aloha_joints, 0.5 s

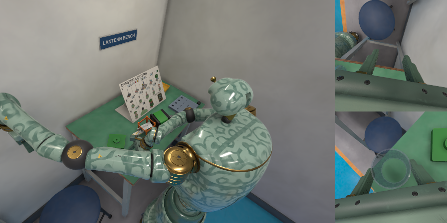R joints 63 -11 -90 92 60 -81 57, 327 245 87, 21 53 -82, 94 -35 1, 78. L joints 96 55 -66 35 116 -128 -52, 521 613 255, 0 0 -100, 97 25 0, 54. Torso joints 326. Base. Camera -72 533 923, 47 -57 -67, -63 -75 20
[1.673, 0.957, -1.144, 0.612, 2.030, -2.239, -0.902, 0.49, 1.098, -0.195, -1.565, 1.610, 1.052, -1.414, 0.992, 0.71, 0.326, 0.000, 0.000, 0.000]

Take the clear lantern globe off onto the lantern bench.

[1.673, 0.957, -1.144, 0.612, 2.030, -2.238, -0.902, 0.49, 1.085, -0.189, -1.573, 1.602, 1.038, -1.392, 0.977, 0.51, 0.326, 0.000, 0.000, 0.000]
